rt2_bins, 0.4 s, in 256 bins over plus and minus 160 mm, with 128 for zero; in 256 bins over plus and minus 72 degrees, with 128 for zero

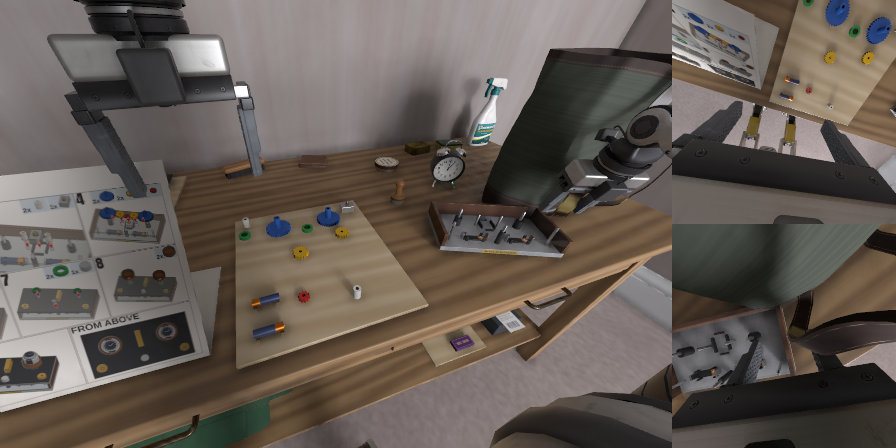R 324 -692 872, 30 -17 -94, -49 -87 0, 62. L 403 5 1058, 0 0 -100, 0 -100 0, 110. Base. Head -24 38. Camera 119 -35 1177, 72 -32 -62, -41 -91 0

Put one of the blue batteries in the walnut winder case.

0 121 131 127 128 128 128 113 128 128 128 128 128 128 0 128 128 128 128 128
